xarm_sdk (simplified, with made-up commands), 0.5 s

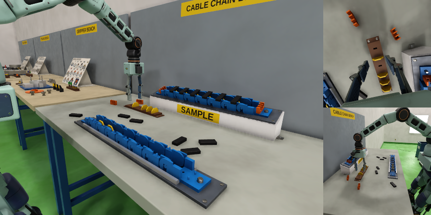R 649 145 74, 1 0 -100, 100 0 1, 62. Base. Camera 39 -666 282, 69 68 -26, 70 -71 2
arm.set_servo_cartesian([648.5, 144.6, 74.1, 179.4, 0.1, 90.0])
arm.set_gripper_position(380)
base.move(0.0, 0.0, 0.0)

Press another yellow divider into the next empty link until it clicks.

arm.set_servo_cartesian([652.5, 142.3, 35.2, 179.4, 0.1, 89.9])
arm.set_gripper_position(322)
base.move(0.1, 0.0, 0.0)
